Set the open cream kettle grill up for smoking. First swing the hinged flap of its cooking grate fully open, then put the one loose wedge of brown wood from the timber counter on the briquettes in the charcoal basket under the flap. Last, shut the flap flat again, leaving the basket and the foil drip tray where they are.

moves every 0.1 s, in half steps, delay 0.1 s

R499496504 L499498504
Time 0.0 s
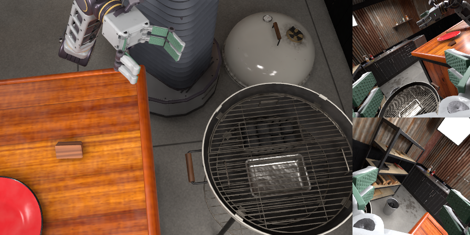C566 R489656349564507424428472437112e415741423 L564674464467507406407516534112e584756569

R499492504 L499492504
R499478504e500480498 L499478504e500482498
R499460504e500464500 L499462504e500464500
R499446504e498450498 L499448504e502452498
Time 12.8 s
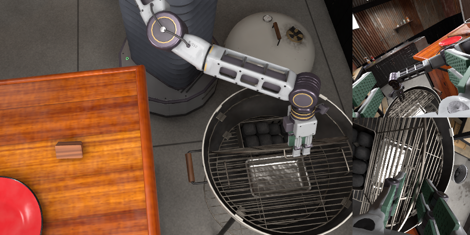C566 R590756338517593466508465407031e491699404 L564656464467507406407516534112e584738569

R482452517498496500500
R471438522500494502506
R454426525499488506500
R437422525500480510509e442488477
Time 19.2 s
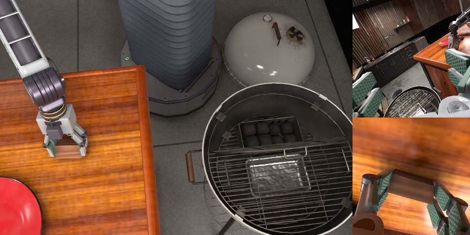C566 R420732331500595469600500500073e381640434 L564656464467507406407516534112e584738569

hold
hold
hold
R505484505
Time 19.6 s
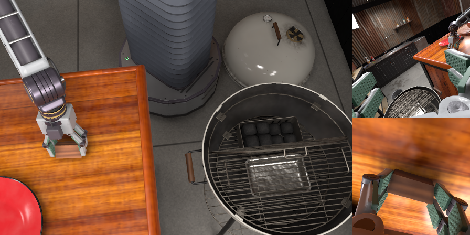C566 R420732331500595469600500500073e381640434 L564656464467507406407516534112e584738569

R513468507e497502503
R528456512e497500505
R545452518
R566454525498498500500
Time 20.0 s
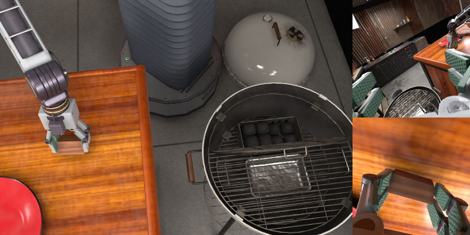C566 R426725333500595469600500500073e381639436 L564656464467507406407516534112e584738569

R583460531498496500500
R593470533498494500500
R597478534498494500500
R597484536498496500500e510516472
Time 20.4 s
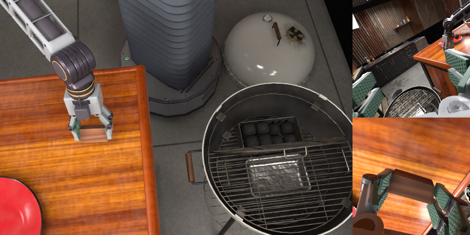C566 R446718340501594467600501504073e383638433 L564656464467507406407516534112e584738569

R598490538498496498500
R599492536497496497500
R597496536496496499500
R598498538498494500500
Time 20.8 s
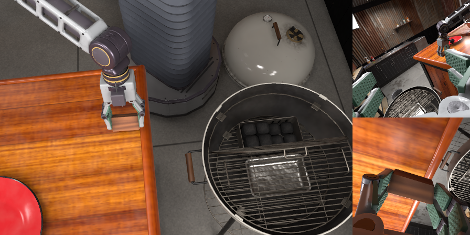C566 R467717348502594465600500506073e386643426 L564656464467507406407516534112e584738569

R599500536498494500500
R597502536498496498500
R597504536497496497500
R597508536496494499500
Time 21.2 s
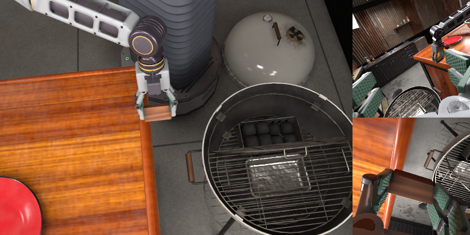C566 R489718355504593464599500510073e394652414 L564656464467507406407516533112e584738569

R597510536
R597514534498496500500
R597518532497494497500
R596522529497494497500
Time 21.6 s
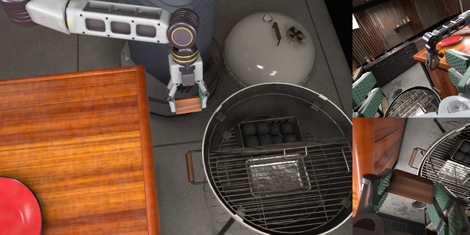C566 R510723362506593463599500514073e408669402 L564656464467507406407516533112e584738569

R594524529496496499500e586576462
R594528529496496499500
R594530527496496499500
R591538526496494499500
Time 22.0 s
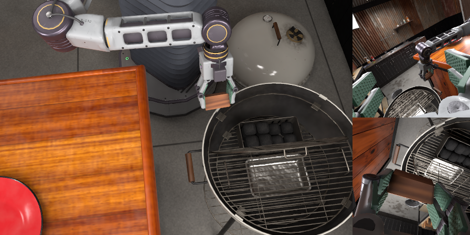C566 R531730367507592462599500517073e427685395 L564656464467507406407516533112e584738569

R589540524
R589544522497496497500
R586548521497494497500
R584554518
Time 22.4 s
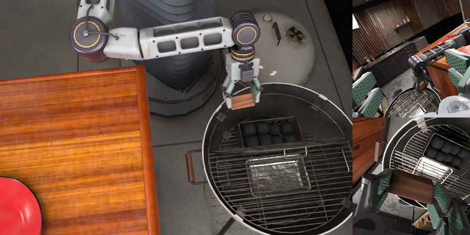C566 R551740372508591460598500520073e446696395 L564656464467507406407516533112e584738569

R582556516496494499500
R581558514
R577562511497494497500
R576566510
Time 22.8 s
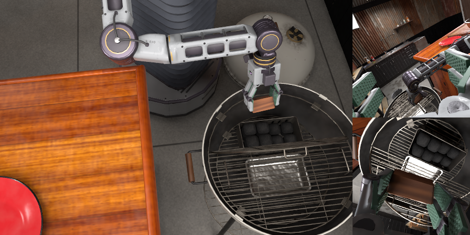C566 R569754374510591459597500523073e463704398 L564656464467507406407516533112e584738569

R572568508497496497500
R571570505497494497500
R569572505497494497500
R565574504497494497500
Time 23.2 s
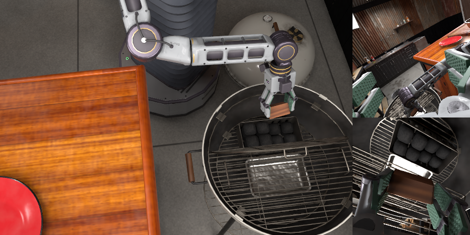C566 R585770376511590458596500526073e478709404 L564656464467507406407516533112e584738569

R563572504
R555564502498496498500
R545554502498496498500
R531540501e548498525
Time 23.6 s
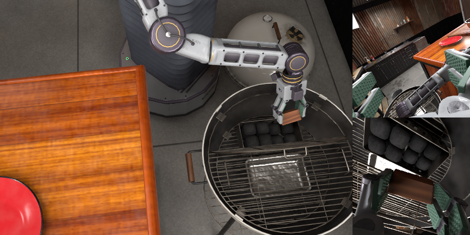C566 R598785376513589457596500529073e492712412 L564656464467507406407516533112e584738569

R518526500e537494516
R507510497
hold
R498498500
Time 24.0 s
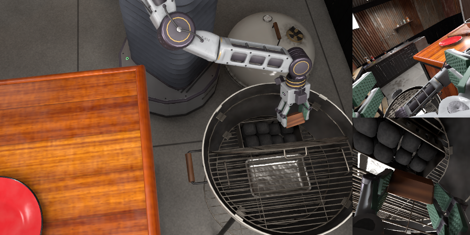C566 R601788376514589457596500530073e496711414 L564656464467507406407516534112e584738569

hold
hold
hold
hold
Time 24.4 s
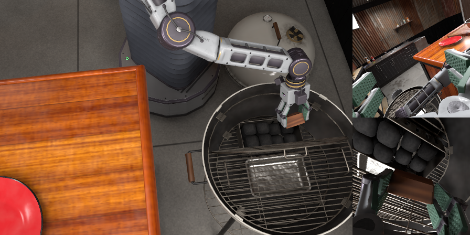C566 R601789376514589457596500530073e496711414 L564656464467507406407516534112e584738569

R496496501
hold
hold
hold
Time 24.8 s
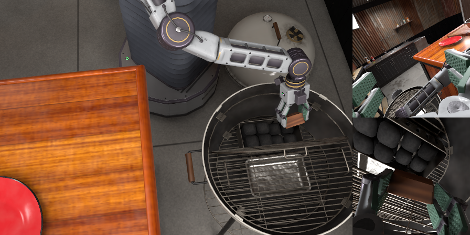C566 R601789376514589457596500530073e496711414 L564656464467507406407516534112e584738569

R498512498
R499532496
R497554493
R497564493498500500500
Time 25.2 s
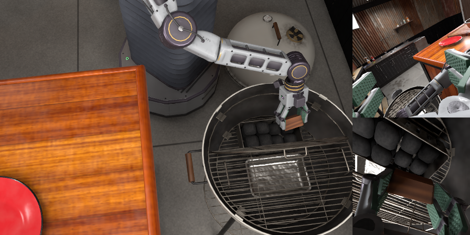C566 R601796375513589457596500529073e499713417 L564656464467507406407516533112e584738569

R497564495
R499556496e543502538
R497544497
R498532498
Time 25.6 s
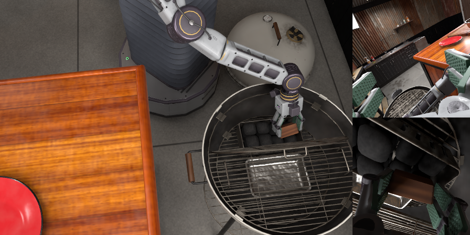C566 R601809373513589456596500530073e506714424 L564656464467507406407516533112e584738569

R496526499
R498516502500500500510
R498506502500500500508
hold
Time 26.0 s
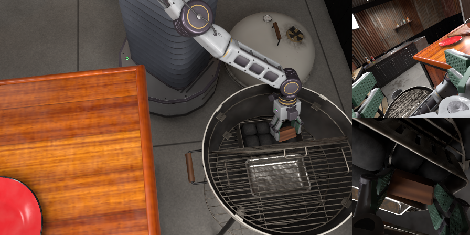C566 R601815373513589457596500530081e510715430 L564656464467507406407516534112e584738569

hold
hold
hold
hold
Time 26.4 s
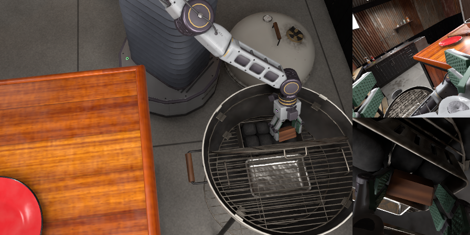C566 R601815373513589457596500530081e510715430 L564656464467507406407516534112e584738569

hold
R493494503
hold
R493494503
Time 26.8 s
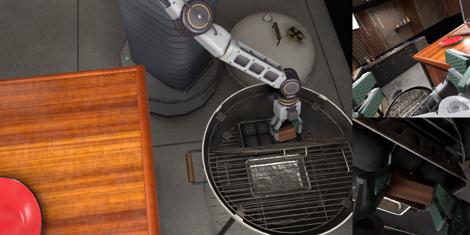C566 R601814373513589456596500529081e510715429 L564656464467507406407516534112e584738569

hold
hold
R497480503
R497462505
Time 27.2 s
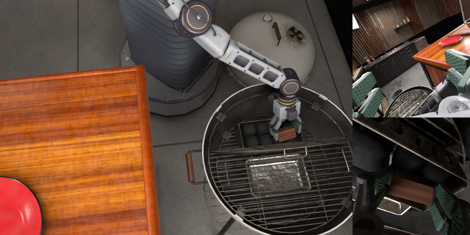C566 R601813373513589456596500529081e508715428 L564656464467507406407516534112e584738569

R495444503
R493432503500502498497
R494422501503512495500
R492422500504522491490
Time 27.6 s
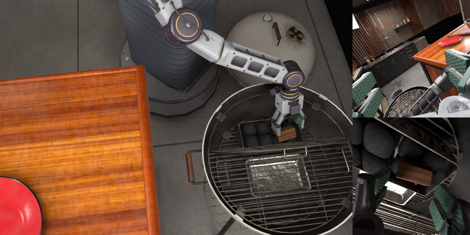C566 R600800373514589456597498526078e500712417 L564656464467507406407516534112e584738569

R492424498505528487500
R492428498505532485491
R493430496508534483500e481494484
R491430496508534483491
